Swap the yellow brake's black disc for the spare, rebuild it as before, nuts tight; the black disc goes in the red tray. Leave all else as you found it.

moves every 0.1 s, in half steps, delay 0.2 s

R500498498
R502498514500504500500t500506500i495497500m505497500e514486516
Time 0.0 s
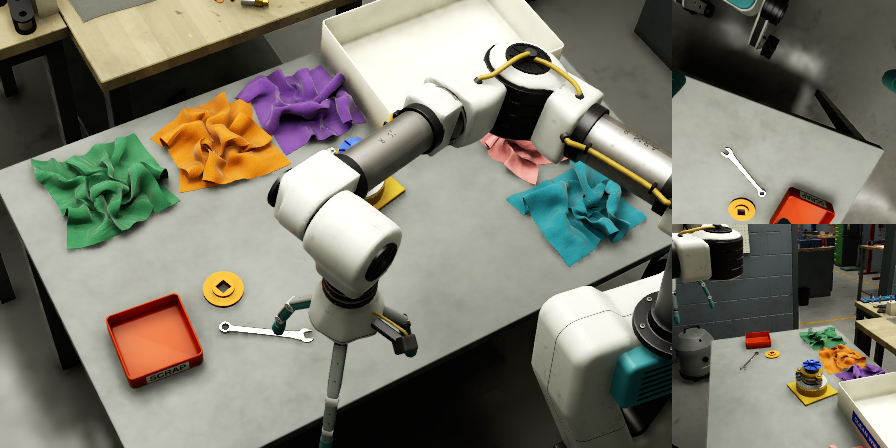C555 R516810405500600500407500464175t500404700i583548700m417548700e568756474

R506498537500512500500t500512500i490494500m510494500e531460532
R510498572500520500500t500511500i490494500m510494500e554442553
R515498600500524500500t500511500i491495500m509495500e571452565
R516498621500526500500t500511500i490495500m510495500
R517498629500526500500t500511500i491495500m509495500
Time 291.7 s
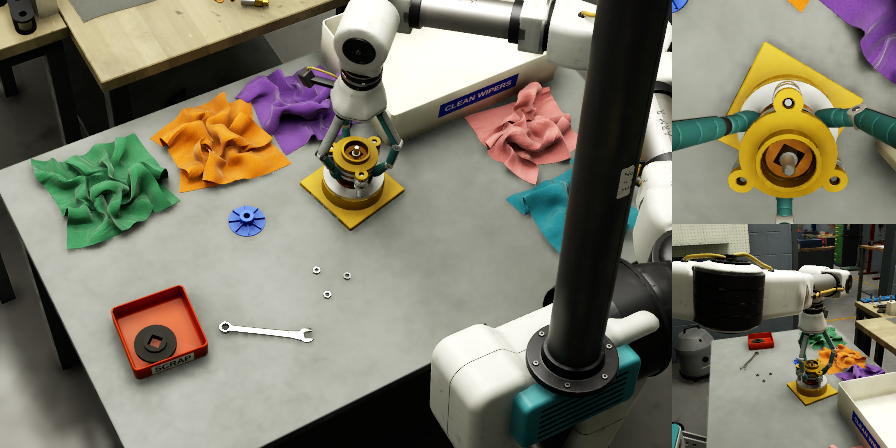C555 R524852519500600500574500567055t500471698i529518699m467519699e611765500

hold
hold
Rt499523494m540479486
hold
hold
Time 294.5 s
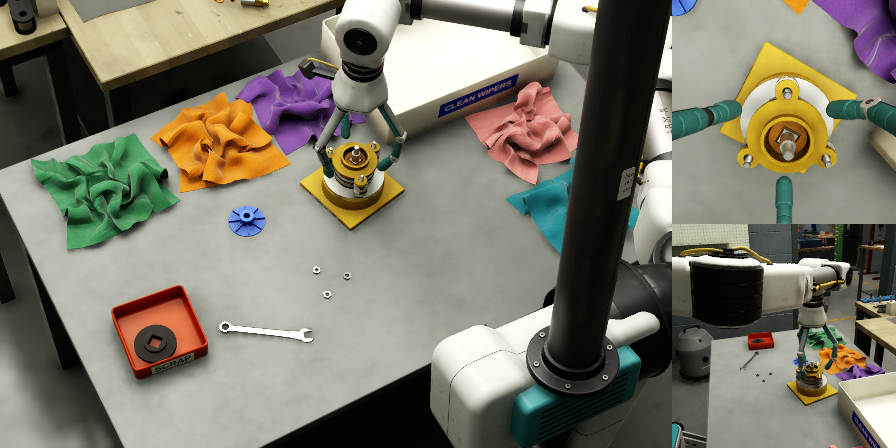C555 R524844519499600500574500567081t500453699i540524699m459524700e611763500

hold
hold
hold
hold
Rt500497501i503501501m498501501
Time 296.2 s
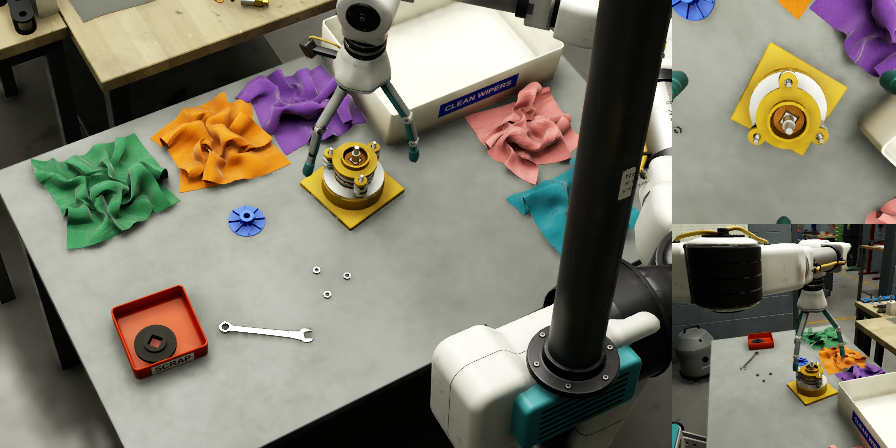C555 R524835518500600500574500567171t500408700i580546700m420546700e612757501

R491496449t500511499i491495499m509495499
R491498447500502500500t500511500i490494500m509495500
R491498447500510500500t500513500i489493500m510494500
R491498447500520500500t500513500i489493500m510494500
R489498446500526500500t500512500i489494500m510494500
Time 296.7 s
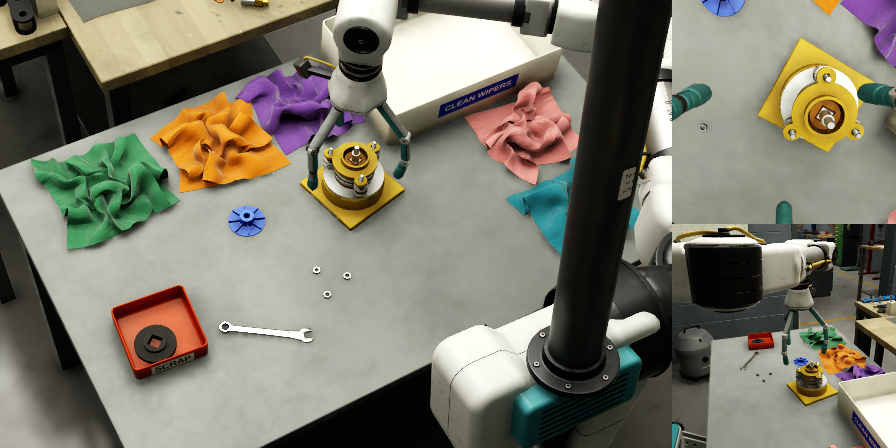C555 R522835507500600500575500567133t500428699i563536699m436537700e611757501

R489498446500530500500t500513500i489494500m510494500
R491498447500532500500t500513500i489494500m510494500
R491498447500532500500t500512500i489494500m510494500
R491498447500532500500t500512492i489494497m510494500
R491498447498532500500t500512481i490494486m510494493
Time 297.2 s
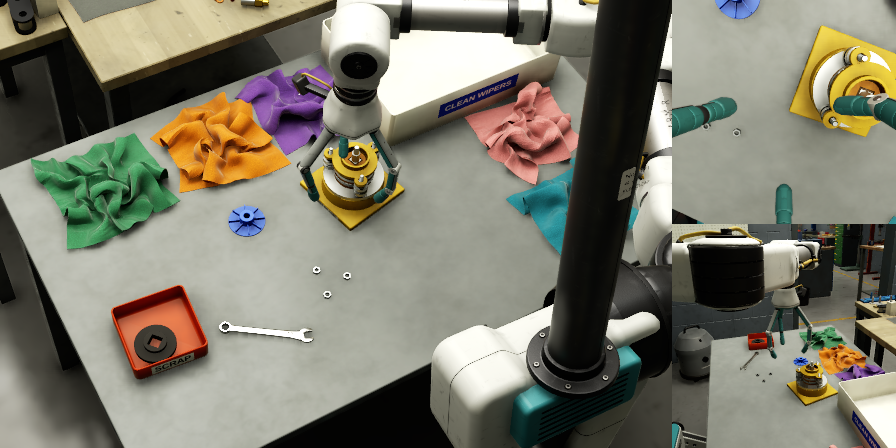C555 R520835497500600500586500551090t500451699i544526699m453527700e609757501

R491498447498532500500t500512472i490494475m510494483
R491496447500532500500t500511479i491494474m510494473
R489496446500532500500t500511489i491495484m510495477
R489498446500532500500t500510497i491495494m509495487
R489498446500532500500t500506499i492495499m508495496
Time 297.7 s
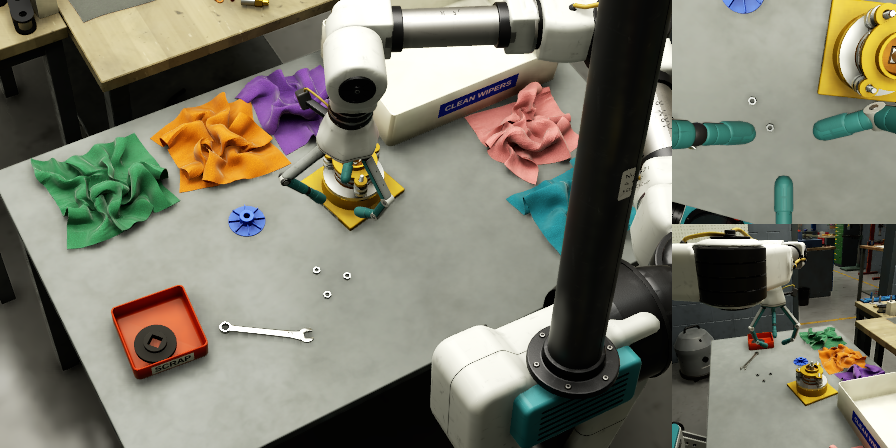C555 R519835486499600500596500530046t500472669i525514670m473516675e607758500

R491500447500532500500t500505500i495497500m505497499
R491502449500530500500t500505500i495497500m505497500
R491506449500530500500m505497500e480502498
R490514451500532500500t500502499i497499499m503499499e478504497
R491522455500532498500t500506497i493496496m507496496
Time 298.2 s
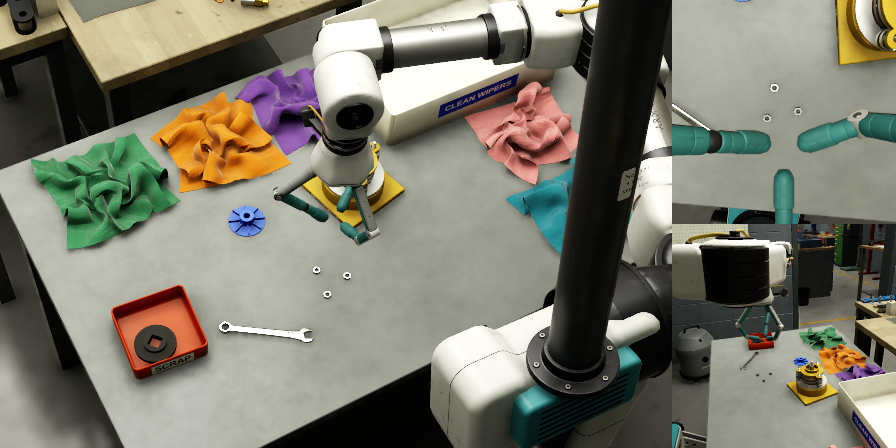C555 R517835476499600500600501507022t500483667i515508668m483509668e602758500

R494532464500532500500t500500501i501500500m501499500
R495538474500532500500t500498501i502501501
R498544483500532500500
R500548492500532500500t500499500
R499550496500532500500
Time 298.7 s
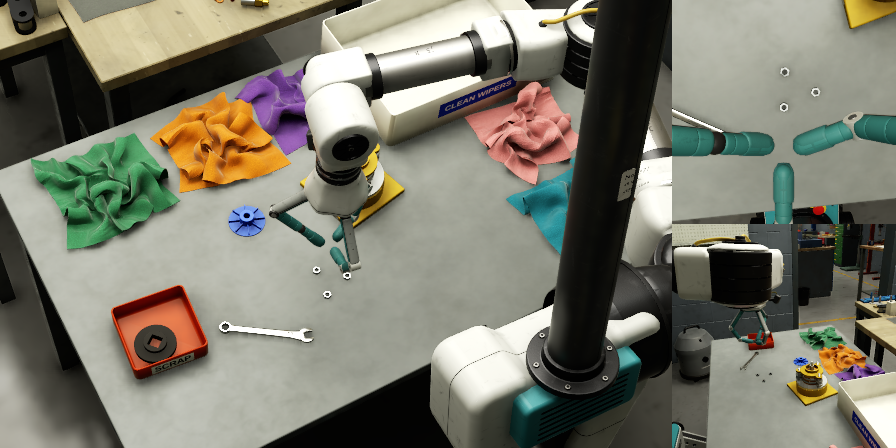C555 R515841468500600500599500484017t500485667i513507667m487507667e598760500

R500550498500532500500
R500548498500532500500
R500548498500530500500
R498550498500530500500
R498550498500532500500
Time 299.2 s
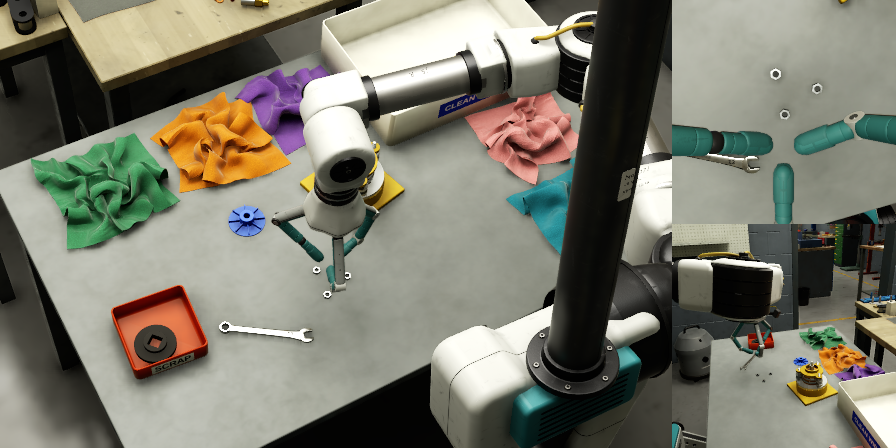C555 R515852468500600500592500462018t500484667i513508667m487507667e597766499

R498550498500532500500
R500544498502530500500
R500530498502522500500
R498516498
R498504498500504500500
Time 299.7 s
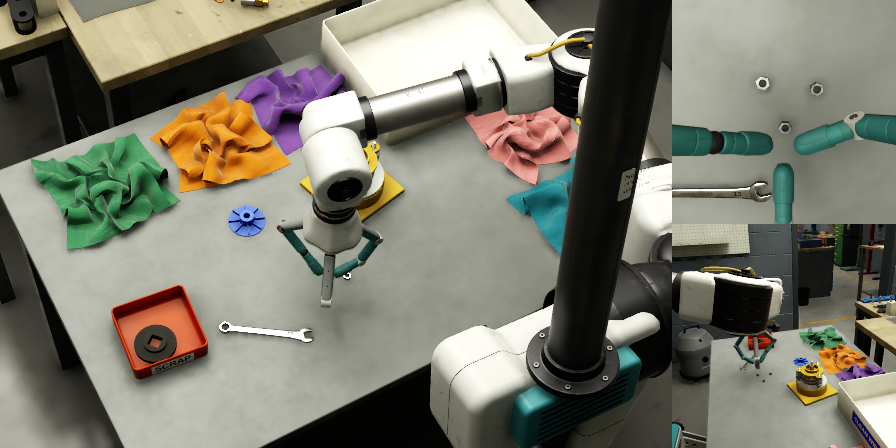C555 R515862468500600500582500443018t500484667i513508667m487507667e597773498

hold
hold
R500498498
hold
hold
R500500500
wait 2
R500498498
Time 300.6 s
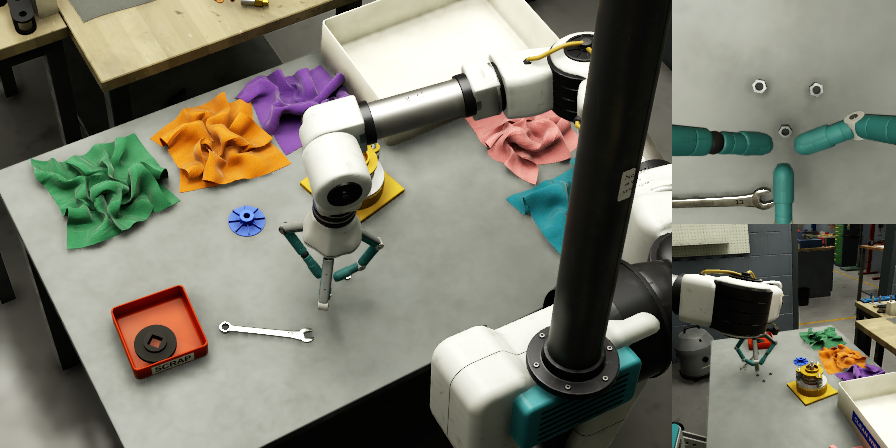C555 R515863468500600500580500440018t500484667i513508667m487507667e597774498

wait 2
R500516498500492500500
R501534496500486500500
R501546496
R501546496
R500536498
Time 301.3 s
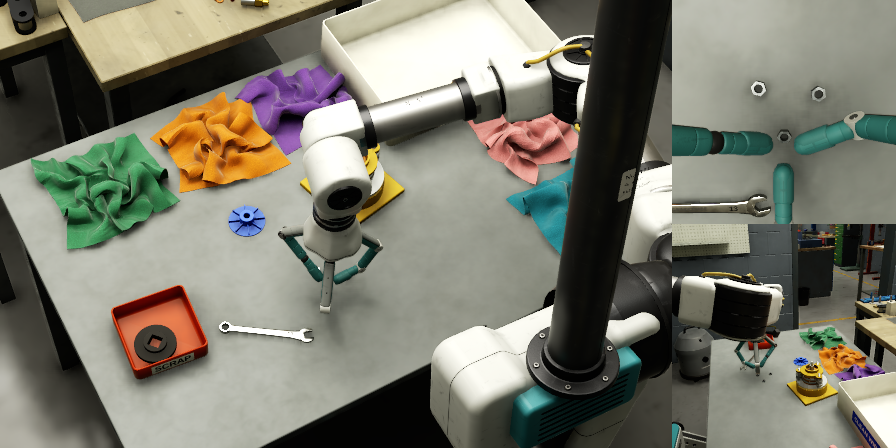C555 R516867468500600500583500444018t500484667i513508667m487507667e597776498

R500526498
hold
R498506498
hold
Rt500504501i496498501m504498500
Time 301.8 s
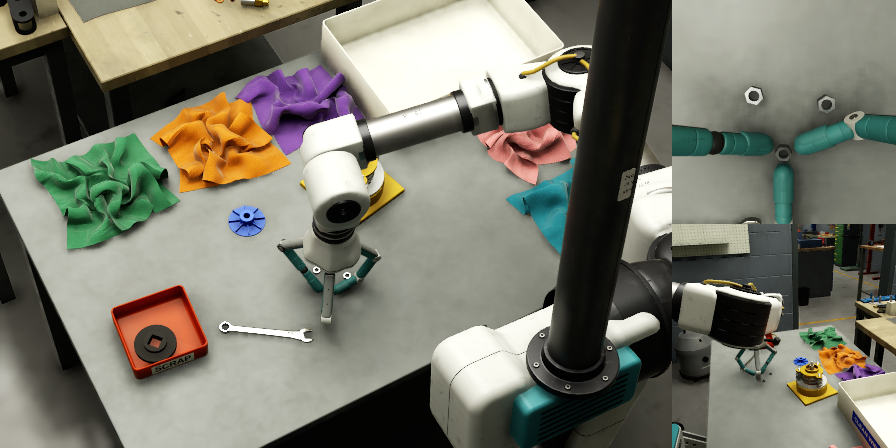C555 R516873468500600500584500445018t500485667i513508667m487507667e597779497

hold
Rt500504501i496498500m504498500
Rt500504501i495497500m504498500
Rt500504501m504498500
Rt500500499i498499499m502499499
Rt500502497i496497496m505497496
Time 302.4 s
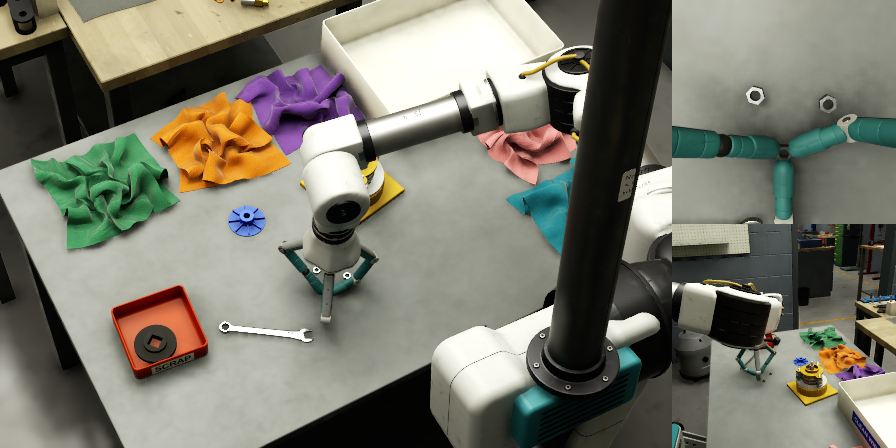C555 R515873468500600500584500445008t500490667i509505668m491505668e597779497

hold
R500500498t500503499i496498498m504498498
hold
hold
R500492498
R500486498
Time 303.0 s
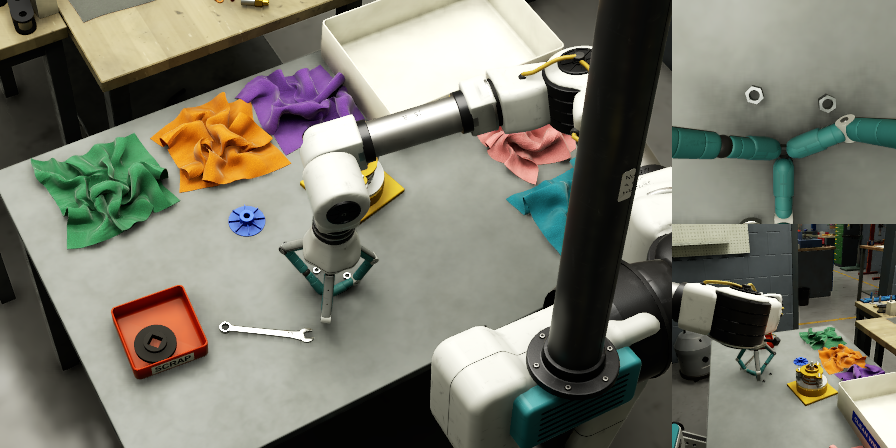C555 R515873468500600500584500445006t500491666i508504667m492504667e597780497

R500480498
R500478498
R498474500e501482504
R498472498
R498478498
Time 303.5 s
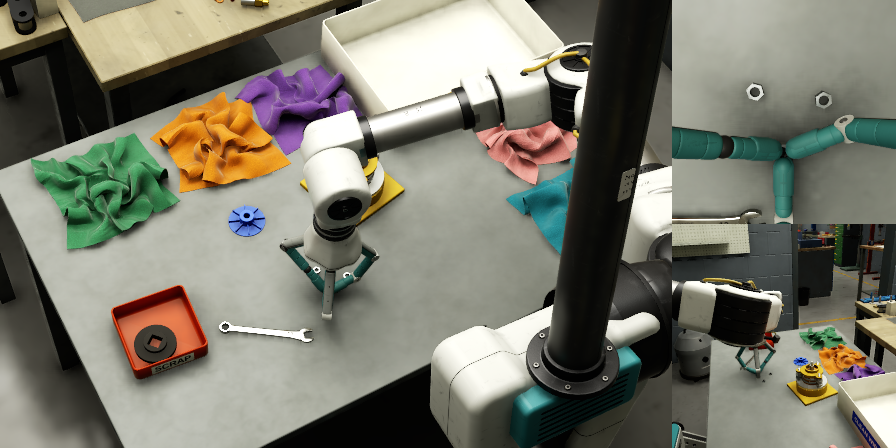C555 R516871468500600500584500445005t500492666i508504667m492504667e597778497

hold
hold
hold
hold
R500480498
R500462498500498500500
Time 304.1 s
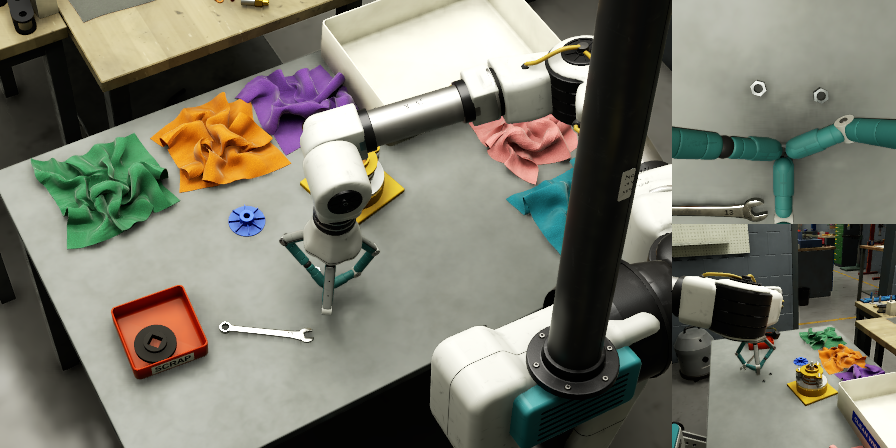C555 R516868468500600500583500445005t500492666i508504667m492504667e597776497

R500434500500492500500
R500414500500486500500
R502400509500484500500
R506398520500482500500
R512412537500480498500
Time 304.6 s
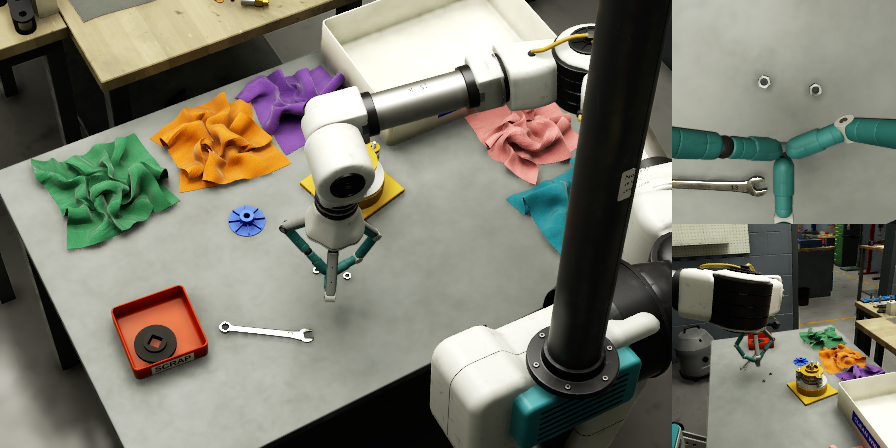C555 R516857468500600500586500449005t500492666i508504667m492504667e598771498

R517434553500480498500
R522460570500480498500
R526480588500482500500
R530492599500480500500
R533496603500480500500
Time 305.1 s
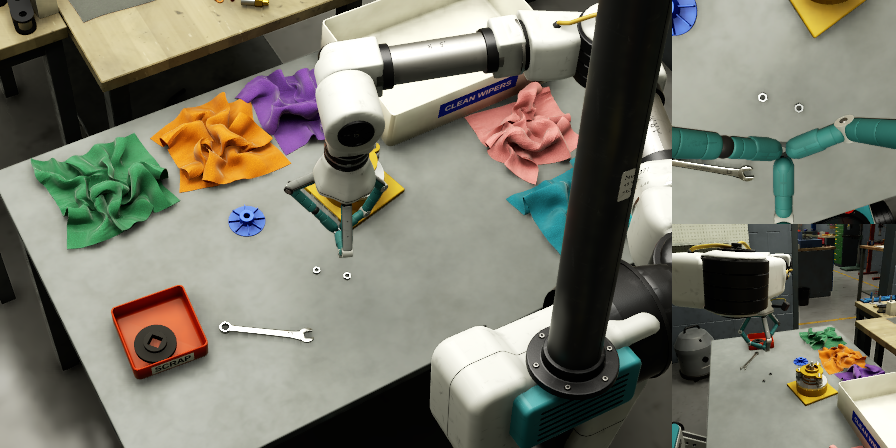C555 R519842478500600500592500461005t500492666i508504667m492504667e603762500

R532496605500480500500
R533498603502482500500
R533498603502482500500
R533498603502480500500
R533498603502480500500e523494499
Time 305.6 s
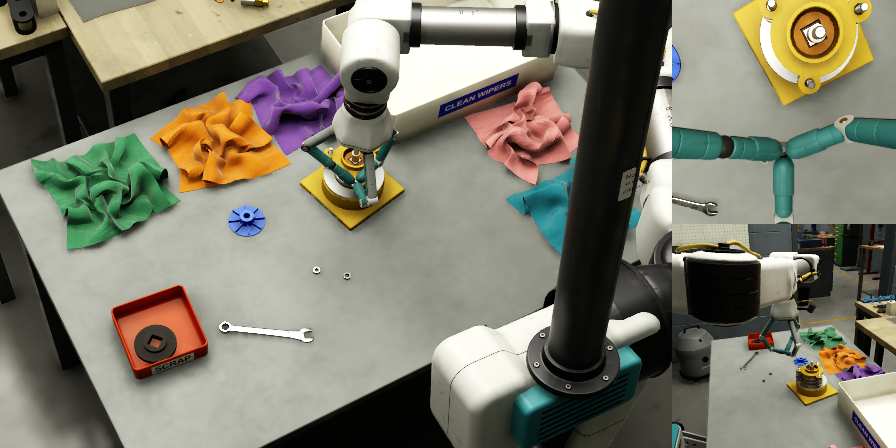C555 R525842500500600500597500475005t500492666i508504667m492504667e613762500

R531500601502482500500
R527510592502488500500
R522520576
R516536550
R509542526
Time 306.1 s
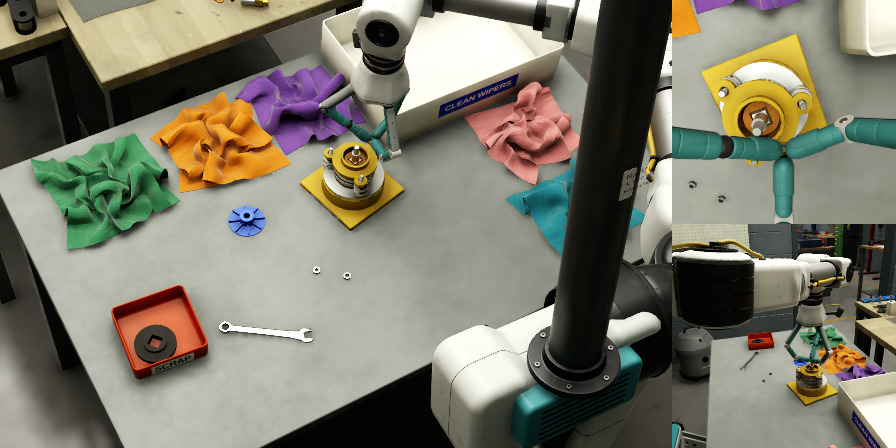C555 R532843521500600500599500486005t500492666i508504667m492504667e618761500

R504534509
R500518500
hold
hold
hold
